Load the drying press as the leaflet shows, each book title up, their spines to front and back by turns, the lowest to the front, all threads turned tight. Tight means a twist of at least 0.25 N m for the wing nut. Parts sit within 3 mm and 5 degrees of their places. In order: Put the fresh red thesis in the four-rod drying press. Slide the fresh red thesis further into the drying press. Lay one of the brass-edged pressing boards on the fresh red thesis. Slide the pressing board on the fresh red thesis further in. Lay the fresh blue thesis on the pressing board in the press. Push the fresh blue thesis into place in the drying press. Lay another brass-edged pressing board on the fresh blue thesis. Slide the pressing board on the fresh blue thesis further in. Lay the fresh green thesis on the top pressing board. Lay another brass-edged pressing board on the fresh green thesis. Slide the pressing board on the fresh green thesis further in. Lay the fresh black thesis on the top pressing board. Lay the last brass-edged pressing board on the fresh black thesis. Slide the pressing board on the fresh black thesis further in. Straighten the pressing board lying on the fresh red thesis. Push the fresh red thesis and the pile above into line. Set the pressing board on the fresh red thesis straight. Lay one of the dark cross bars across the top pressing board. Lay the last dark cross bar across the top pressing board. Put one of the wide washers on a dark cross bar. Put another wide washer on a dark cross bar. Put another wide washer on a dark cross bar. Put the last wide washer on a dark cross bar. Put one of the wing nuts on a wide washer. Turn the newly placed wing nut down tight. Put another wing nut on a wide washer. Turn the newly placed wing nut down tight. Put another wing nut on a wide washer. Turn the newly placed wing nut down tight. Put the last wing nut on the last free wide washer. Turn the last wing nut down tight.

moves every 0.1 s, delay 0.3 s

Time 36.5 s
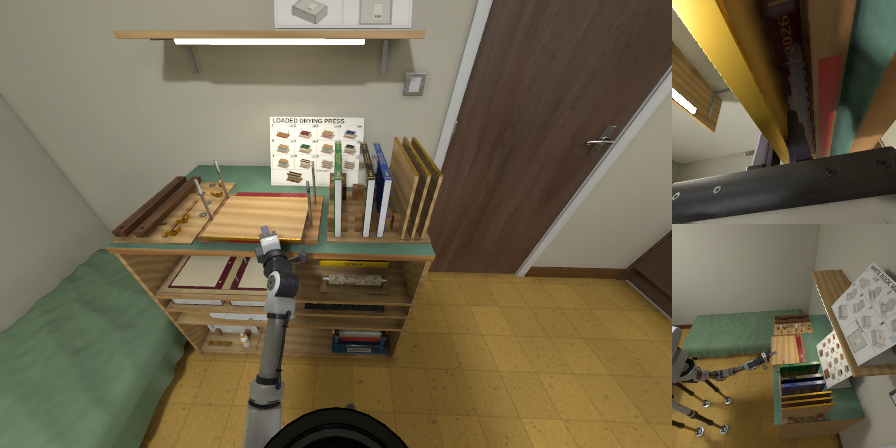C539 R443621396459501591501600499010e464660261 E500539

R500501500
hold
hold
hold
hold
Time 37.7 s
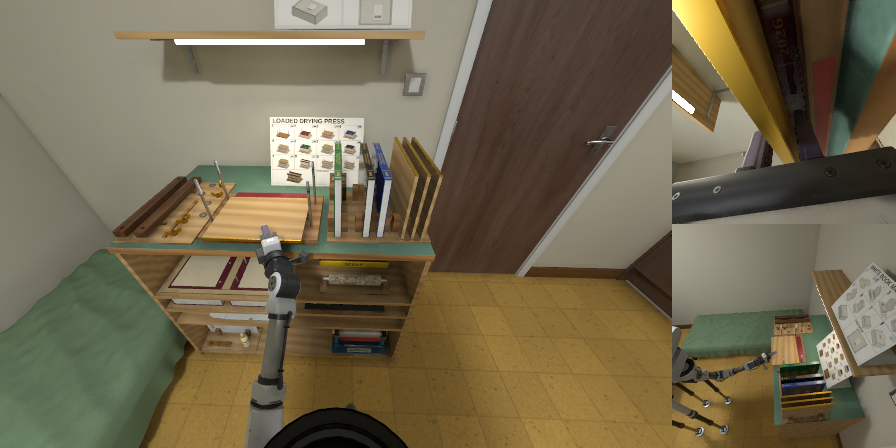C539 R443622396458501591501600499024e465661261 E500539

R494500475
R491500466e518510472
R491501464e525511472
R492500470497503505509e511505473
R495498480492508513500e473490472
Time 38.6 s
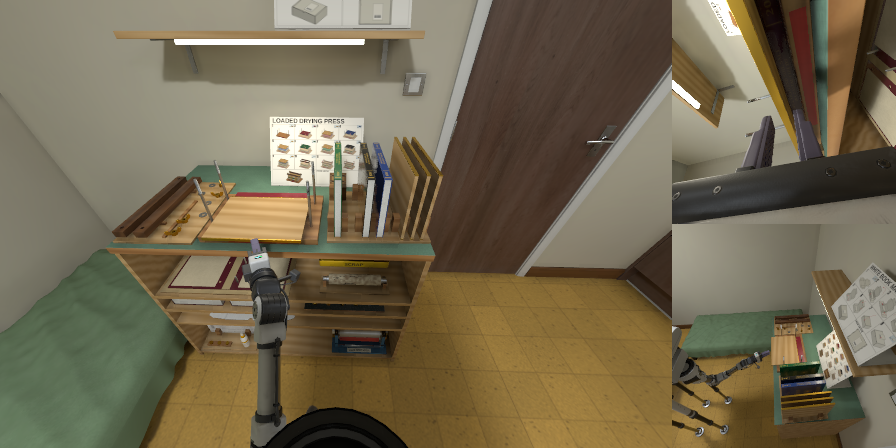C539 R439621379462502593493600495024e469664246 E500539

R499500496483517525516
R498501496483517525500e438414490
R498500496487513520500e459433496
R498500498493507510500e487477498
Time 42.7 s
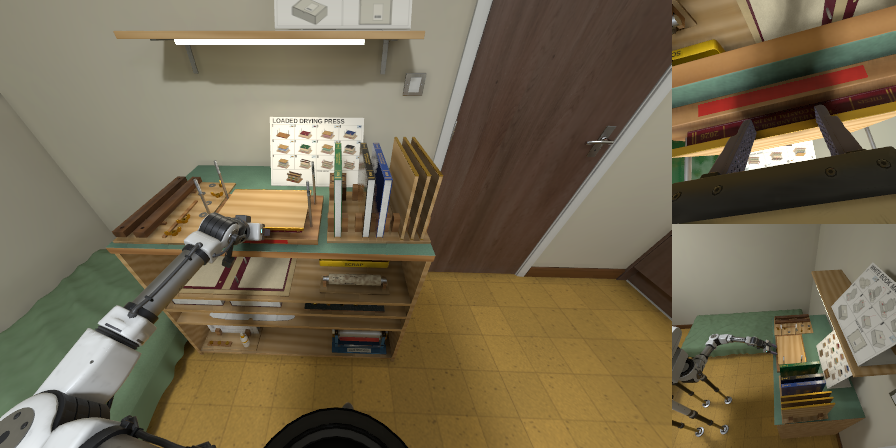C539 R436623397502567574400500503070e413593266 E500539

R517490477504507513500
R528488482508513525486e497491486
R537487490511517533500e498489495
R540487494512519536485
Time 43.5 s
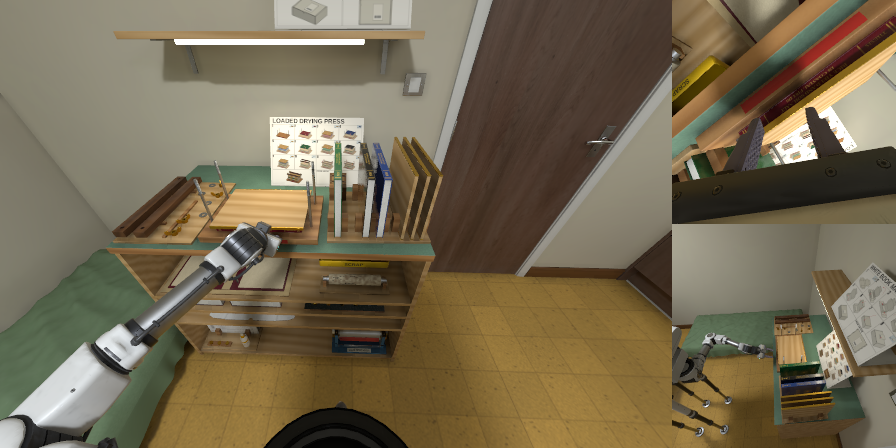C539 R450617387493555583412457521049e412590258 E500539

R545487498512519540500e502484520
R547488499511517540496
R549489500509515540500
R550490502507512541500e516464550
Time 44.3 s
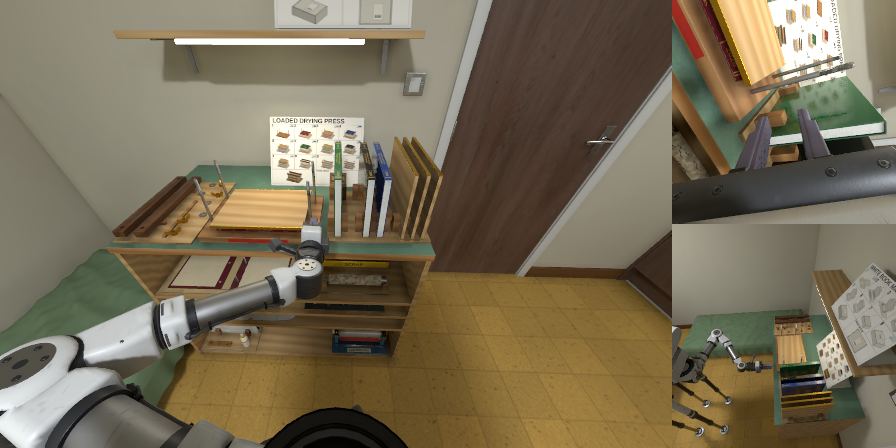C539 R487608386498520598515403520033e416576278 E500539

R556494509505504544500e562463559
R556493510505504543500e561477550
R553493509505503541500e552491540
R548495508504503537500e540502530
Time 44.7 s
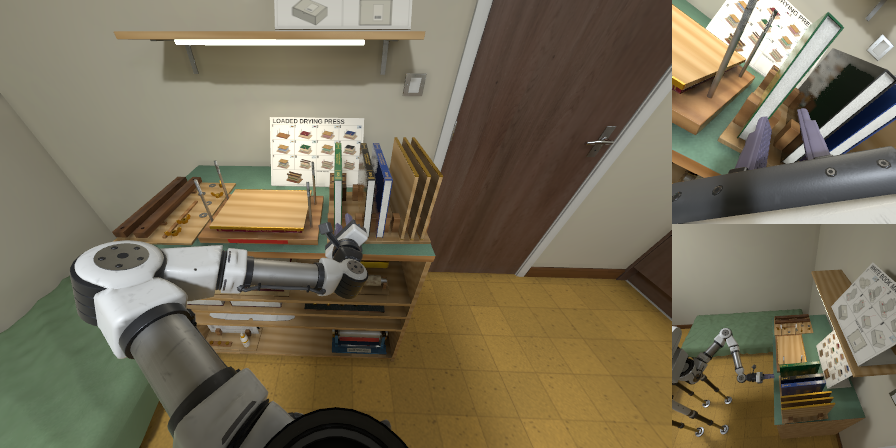C539 R509605389497511599570430510033e432561304 E500539

R538496506503503530500e533502521
R527497504502502521500e524495513
R514498502501501511500
hold
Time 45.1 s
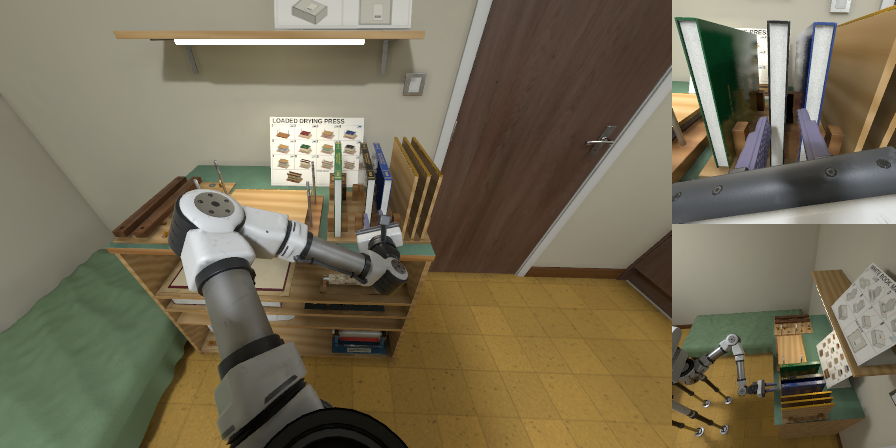C539 R530602393498503600598480502033e454555322 E500539

hold
hold
hold
R499503510501501500500
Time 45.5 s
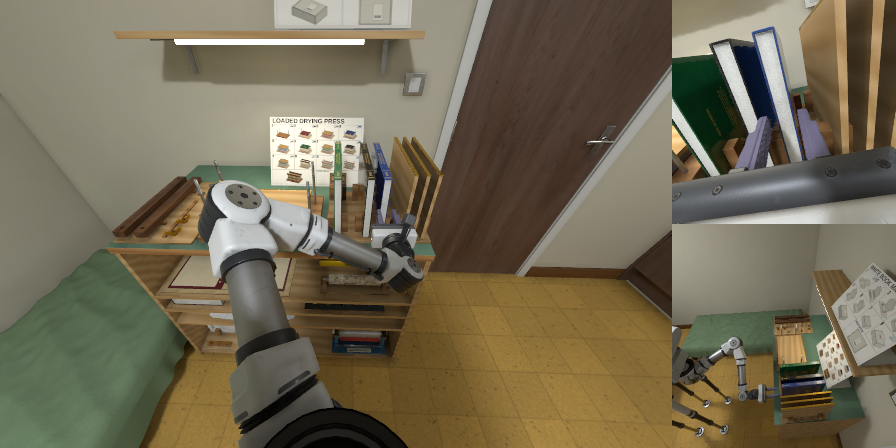C539 R538601394500501600600499500033e461554325 E500539

R499505522
R499505535
R500502542
R500500543e508504505
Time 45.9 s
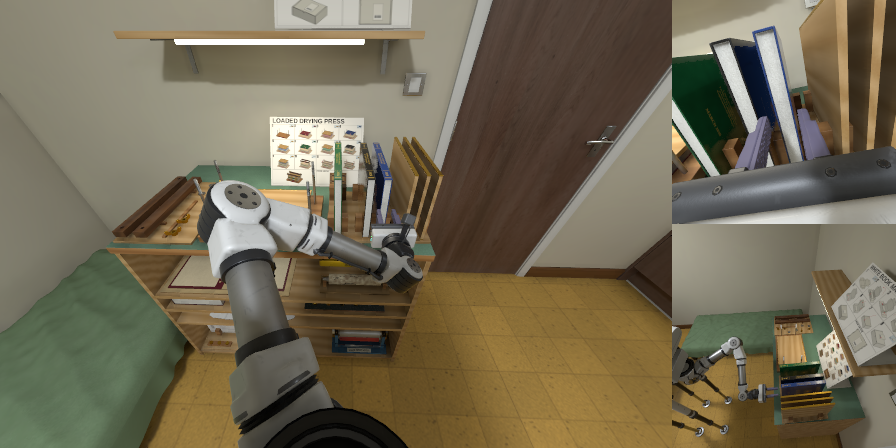C539 R538601395500501600600499500033e461554325 E500539

R501500540e511503506
R500500531
R500500521
R500500510
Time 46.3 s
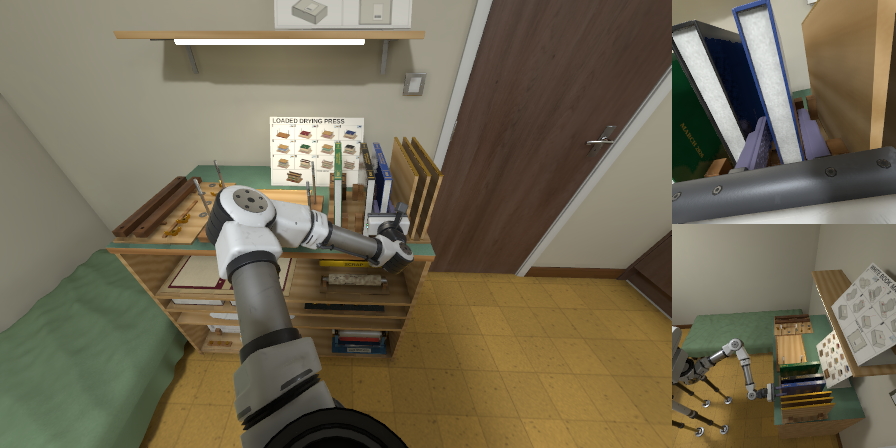C539 R537603411500500600600499500033e463557327 E500539

hold
R500500500500500501500
R500500500500500501467
R500500500500500500500
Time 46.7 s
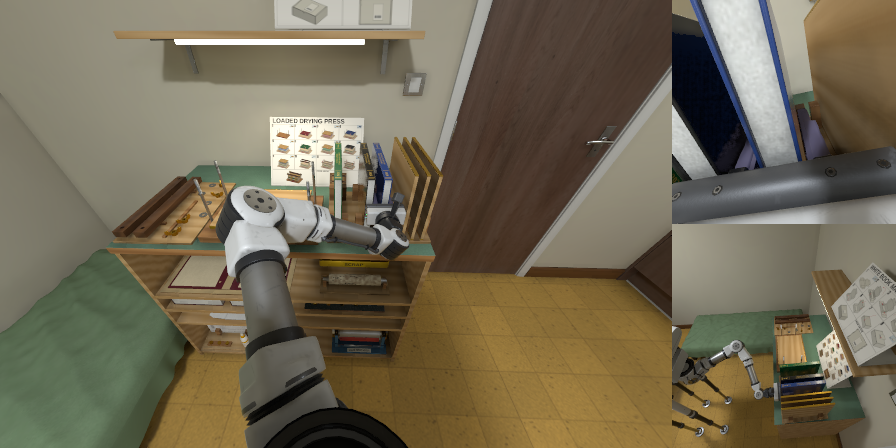C539 R537603420500500600600499500033e465558329 E500539

hold
hold
hold
hold
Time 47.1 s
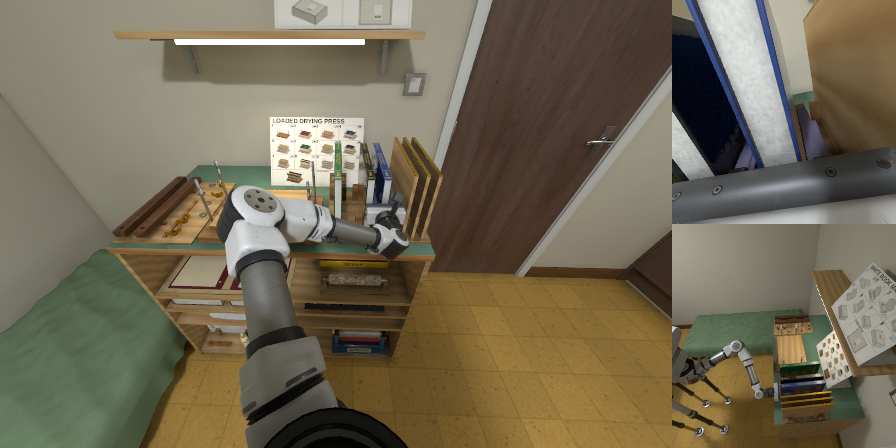C539 R537603420501500600600500499033e466558329 E500539

hold
hold
R499489499
R499475497
R500454495e488482489
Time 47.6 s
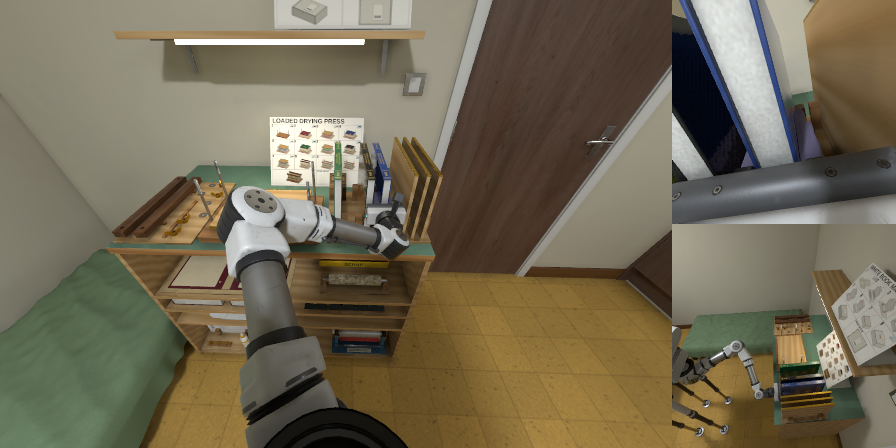C539 R537603420500500600600499500024e466558329 E500539

R500436494e482490488
R499426494e479501489
R499425494e481499489
R499425494e487497491
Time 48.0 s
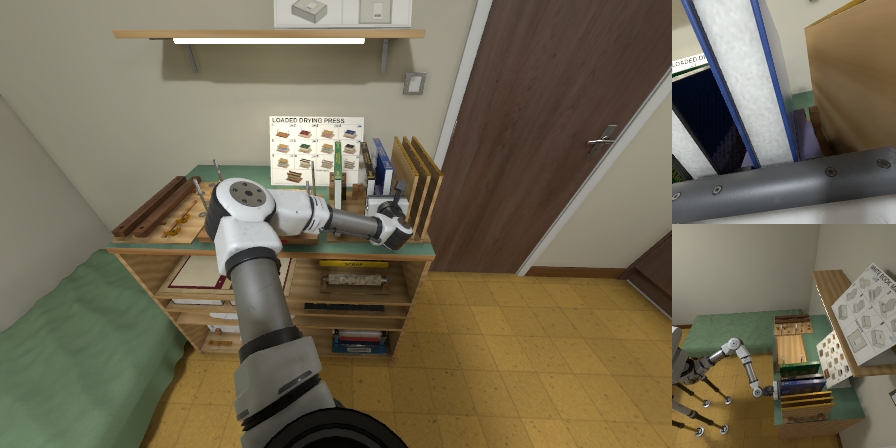C539 R537593419501505600600499499024e463553326 E500539

R500425493e491497493
R497427492505500497500e492496493
R492431491505500493500e490502494
R477445490505500481500e480521494
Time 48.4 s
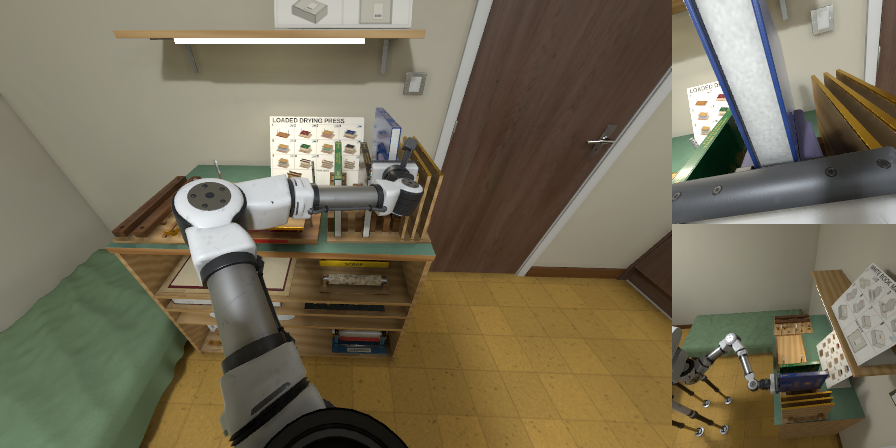C539 R537565416501504600600500499024e456550321 E500539

R461463489504499468500
R448481490503499460500
R446489489503499457500
R446494488504499456500
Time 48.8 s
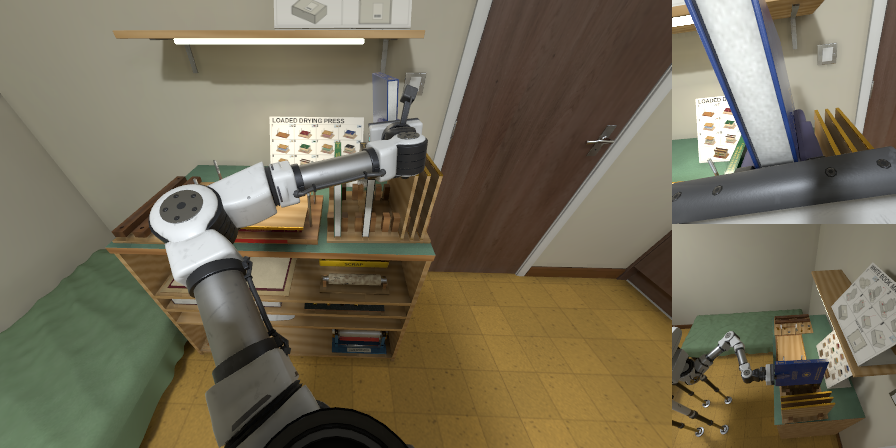C539 R531541413501504600598482499024e450551318 E500539

R447495489503499456500
R447495489503500456500
R447495489503500456500
R447496489502499457500e493551483
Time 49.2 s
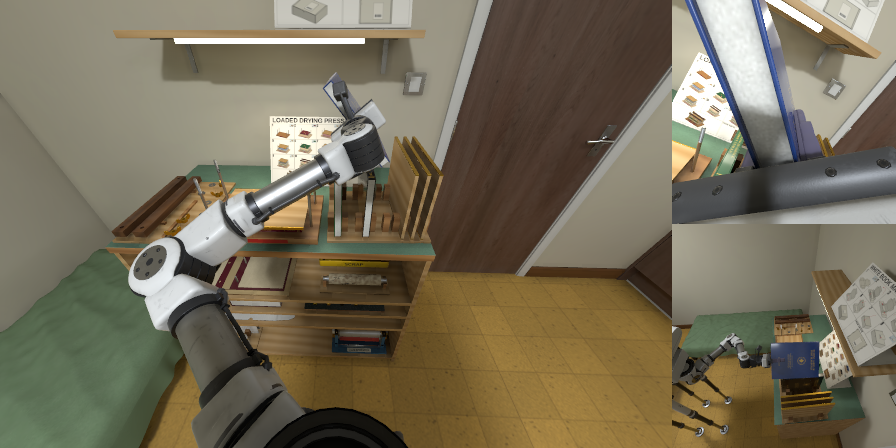C539 R510538408501503600571430502024e437571312 E500539

R448497491500500457500e494545482
R449500493498503457500
R449504495496504458500
R451506496493506459500
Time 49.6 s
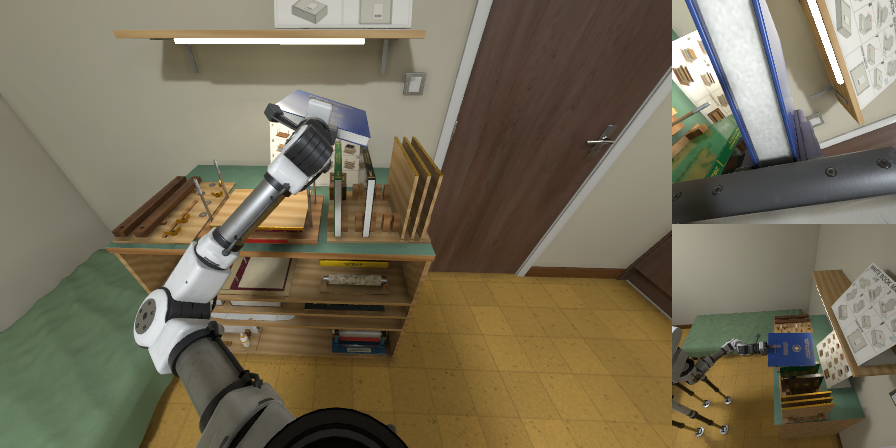C539 R488538404503505600518402504024e432592305 E500539

R452507497492507460500
R453507498492508460500
R452508498492508459500e502520490
R452508498491508459500e502516492
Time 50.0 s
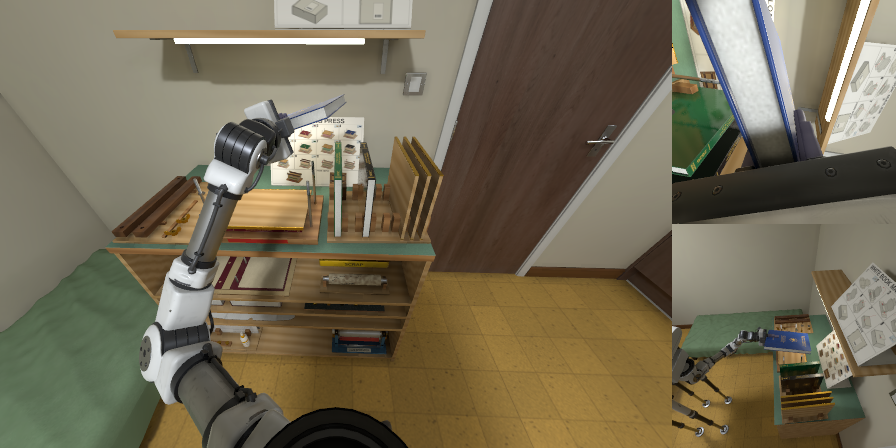C539 R468541402516512598462409518024e430605298 E500539

R452507497491508459500e502513494
R453508497491508460500e503511497
R455512497492508461500e504511498
R464529498494506468500e508522494
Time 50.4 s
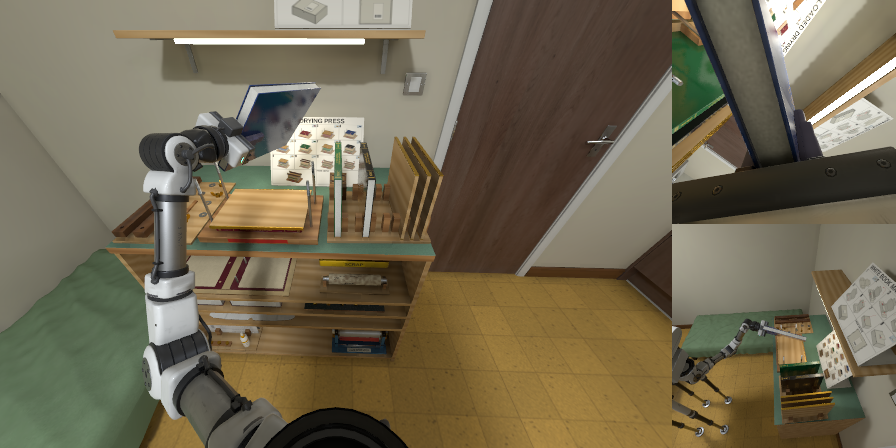C539 R449546402537513592424448538024e430611294 E500539

R475548499496504477500
R488561500498502488500
R496563499
R501559499
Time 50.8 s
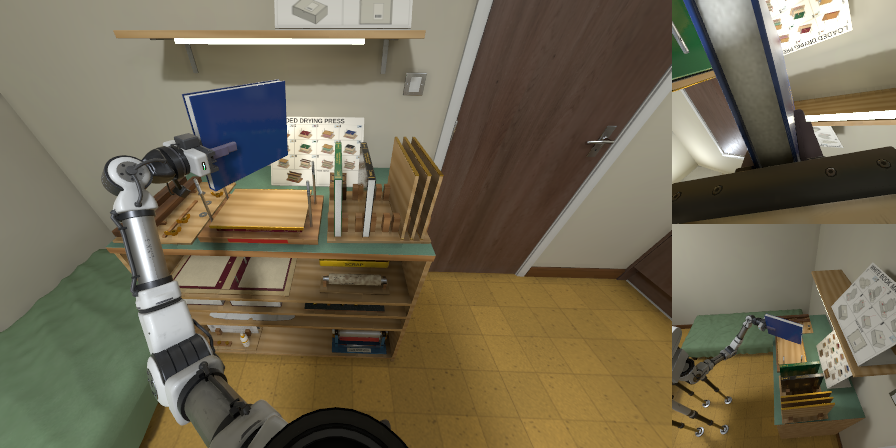C539 R432556401551503586414495551024e432615293 E500539

R501553499
R501540499
R501527499e510516492
R501511499
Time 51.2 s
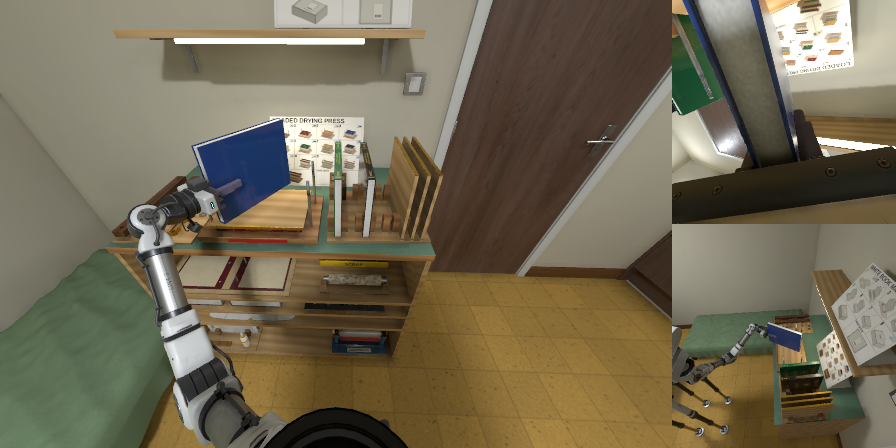C539 R430582401552503585414501552024e439630289 E500539

R500501499
hold
hold
R501496499504500497500
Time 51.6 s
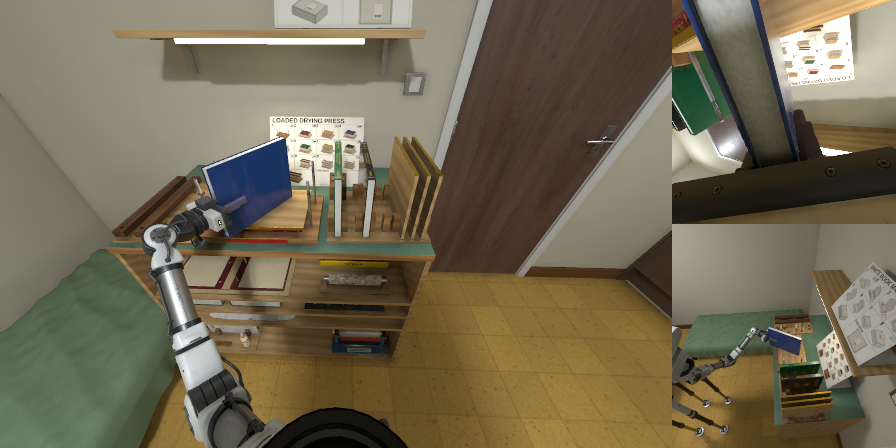C539 R430593401552503586414501552024e442636285 E500539

hold
R501499499504500497500
R500501500504500498500
R500502500
R500502499
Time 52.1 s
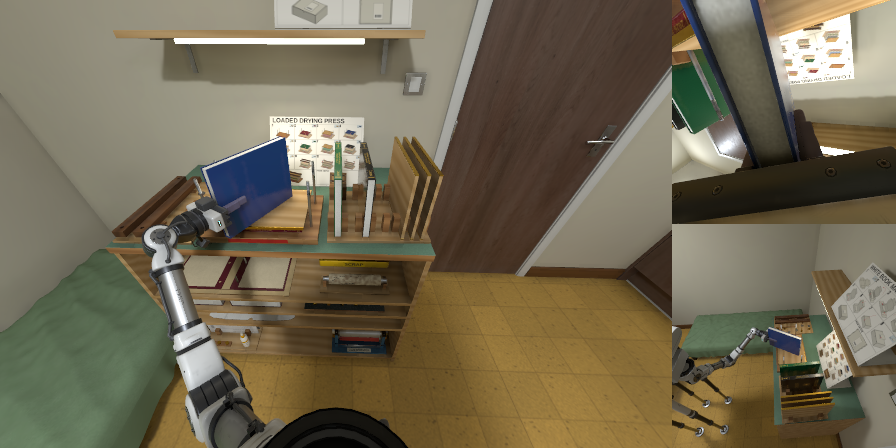C539 R430593401552502586414501552024e443637285 E500539

R500503499
R500504499
R500506500
R500499500502500499500
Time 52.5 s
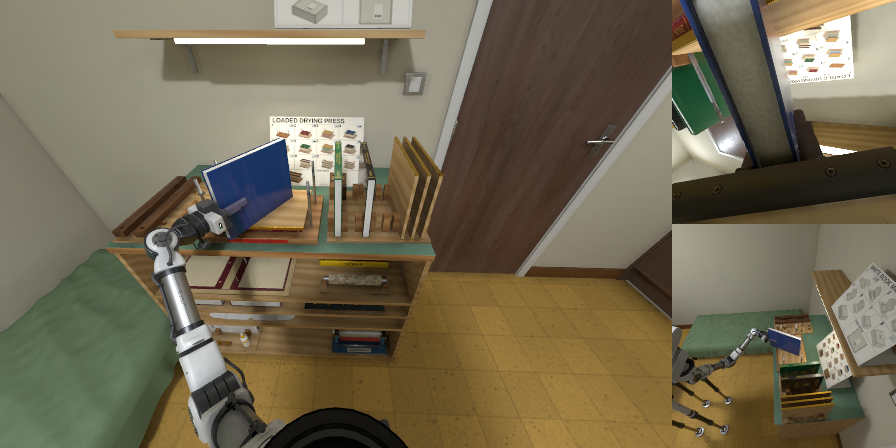C539 R430594401552500586414501552024e444638285 E500539

R500499501
hold
hold
hold
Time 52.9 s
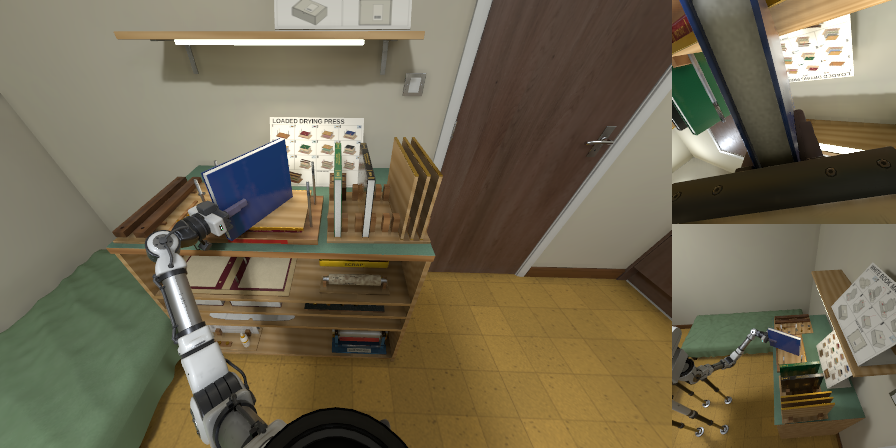C539 R430595401552499586414500552024e444639285 E500539

hold
hold
hold
hold
hold
hold
R500500500500500500532
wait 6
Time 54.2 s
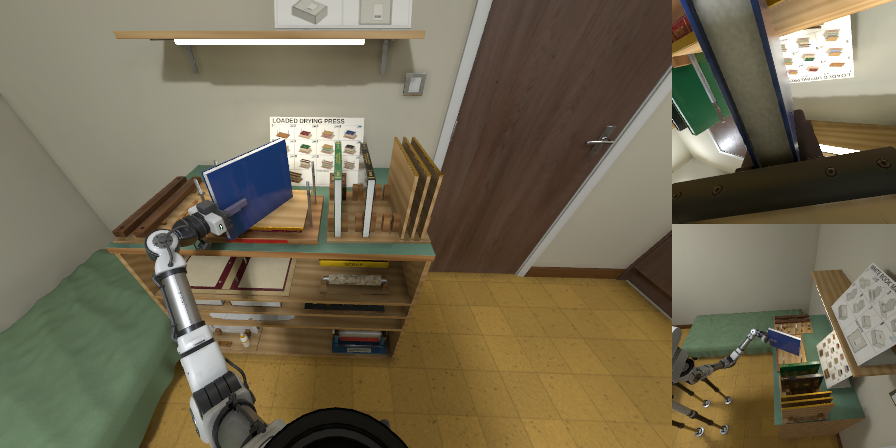C539 R430595401552500586414501552024e444638286 E500539

hold
R498496497498500501500
R495489493494500504500
R491479487489500507500
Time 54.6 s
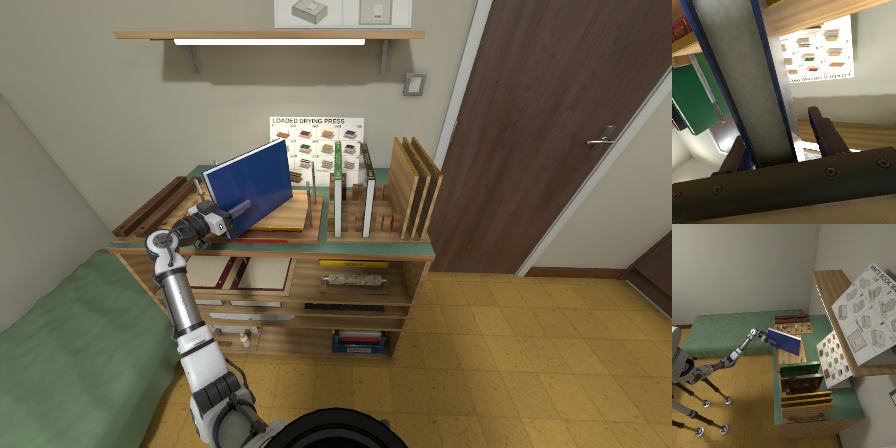C539 R430595401552499586414501552056e444639285 E500539

R488471482484500510500
R488467483480500512500
R493467489477500514500
R498470497476500515500
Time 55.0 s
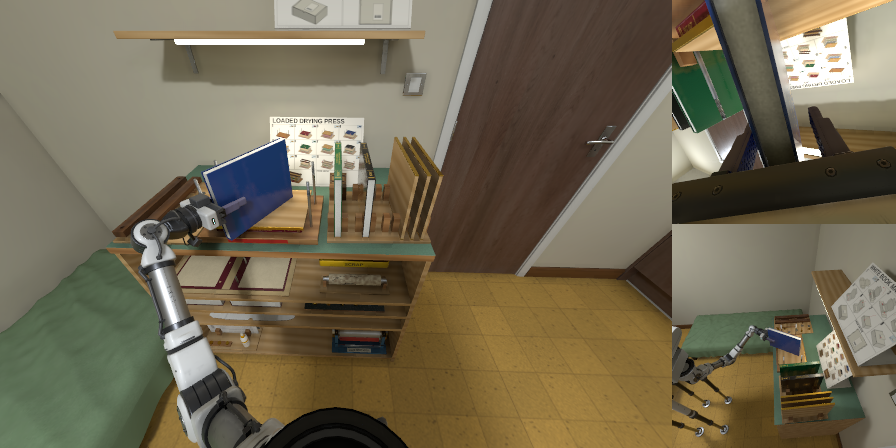C539 R427589397552512585414500552056e440634285 E500539

R501473502475500516500
R504479507475500516496e487427521
R508486513474500516500
R512496520475499515489
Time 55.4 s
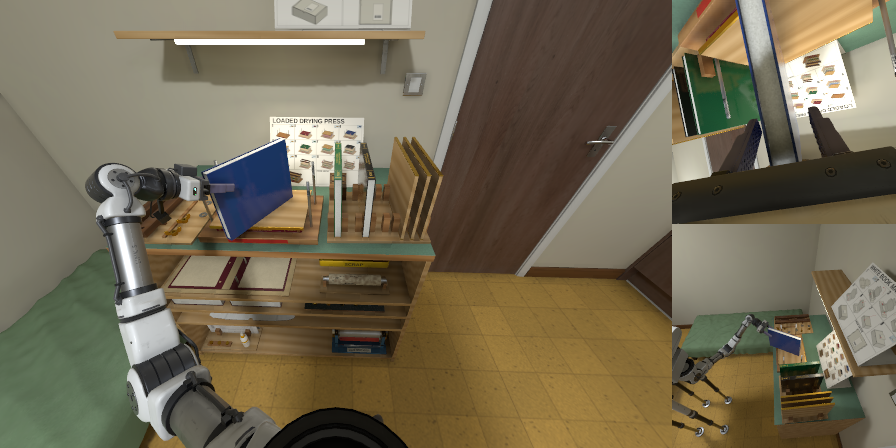C539 R425576394546547575415500552056e428613288 E500539

R517505527477500514500
R517510527480500513487
R514509522485500510500
R508505514491499506500
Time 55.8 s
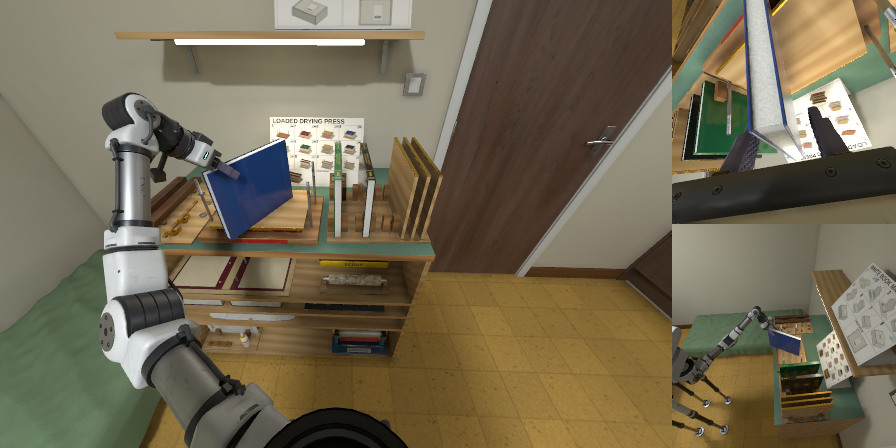C539 R429572400532579553414500552048e426585299 E500539

R503503507
R500501502499500501460
R500501500500500500460
R500500500500500500472
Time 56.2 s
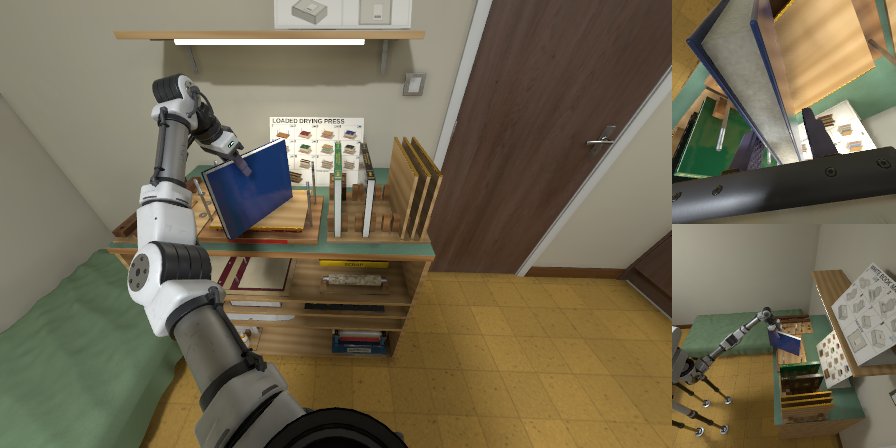C539 R433575408522591536414500552042e437571311 E500539

hold
hold
hold
R498496501503505503500
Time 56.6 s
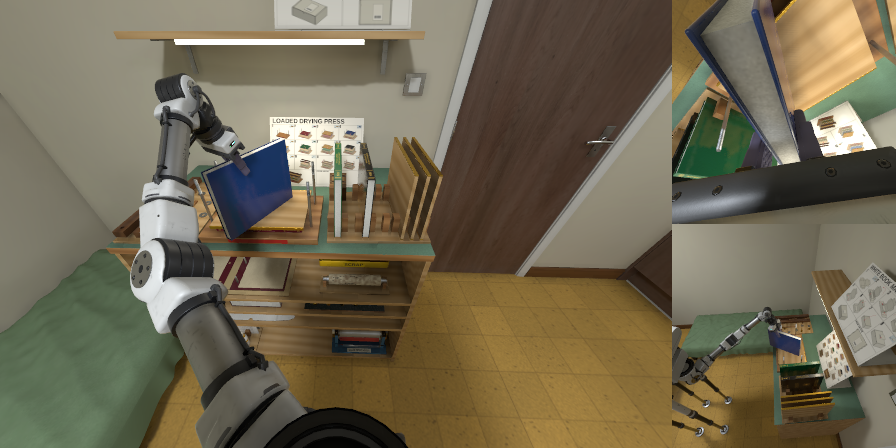C539 R434576408522591535415501552024e437570312 E500539

R497493501505512505500
R496487501507520507500
R495481500509525507500
R495481500513527508500
R494486500518526509500
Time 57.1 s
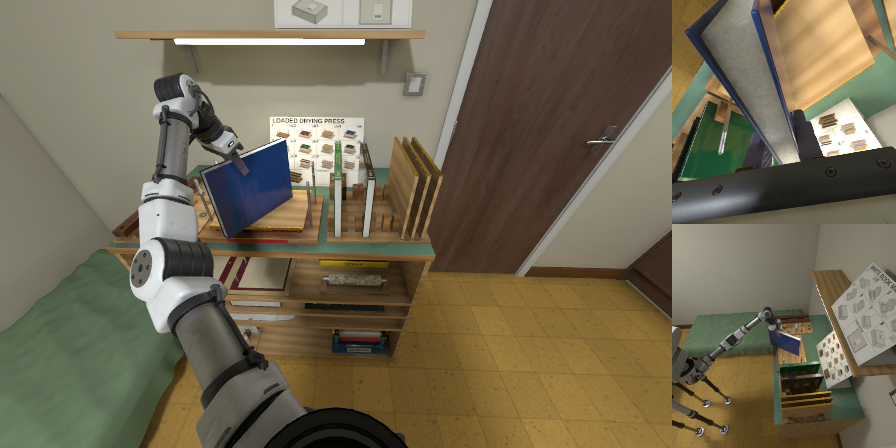C539 R433575408522591536419497558024e438569312 E500539

R494498501521524509500e479524482
R495507501524522507500
R496514500525522507500
R497515500526521507500
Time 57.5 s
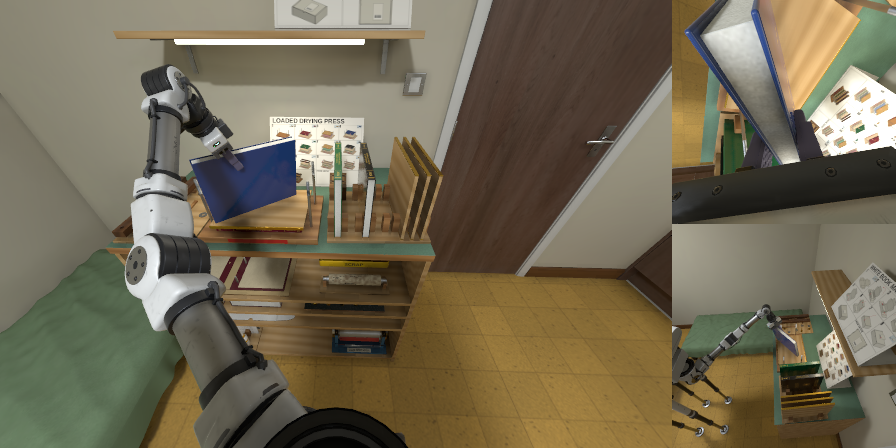C539 R431571408525588541447477581024e437568311 E500539

R497516500526520507500
R498518501528519505500
R497524502530515504500e500559478
R498530504532510502500e507567476
